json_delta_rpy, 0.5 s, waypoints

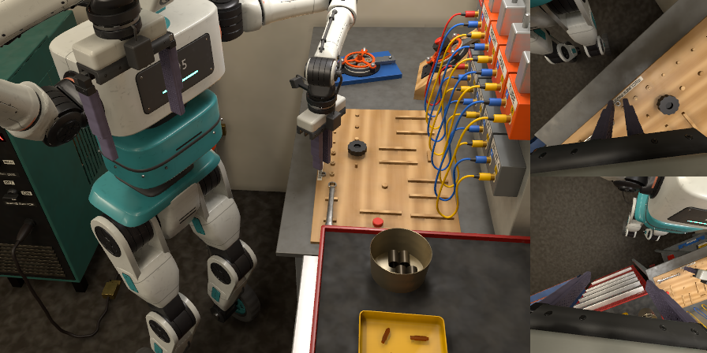R 330 -230 450, 0 0 -100, 0 100 0, 128. L 329 246 51, -1 1 -100, 4 100 1, 21. Base. Camera 944 -629 954, -51 55 -66, 77 63 -7

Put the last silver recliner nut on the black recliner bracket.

{"right": {"position": {"x": -0.1, "y": 0.1, "z": 0.0}, "rotation": {"roll": 0.1, "pitch": 0.0, "yaw": 0.0}}, "left": {"position": {"x": 1.1, "y": -3.0, "z": -12.0}, "rotation": {"roll": -0.5, "pitch": -0.2, "yaw": 3.6}}}
